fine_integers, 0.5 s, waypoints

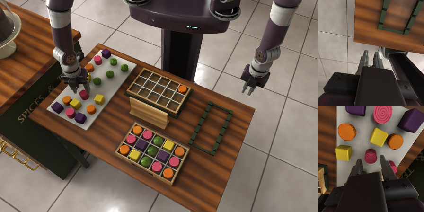R 428 -365 66, 0 0 -100, 23 -97 0, 49. L 291 353 113, 1 0 -100, -26 -97 0, 16. Base. Camera 952 122 939, -51 -12 -85, -24 97 0
42825,-36496,6574,-31165,-3574,-15,4877,29131,35322,11288,-31121,4069,-97,1628,0,0,0

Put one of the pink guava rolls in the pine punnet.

42895,-36368,4281,-31163,-3580,-10,4877,29141,35332,11280,-31121,4072,-93,1628,-12,0,-1
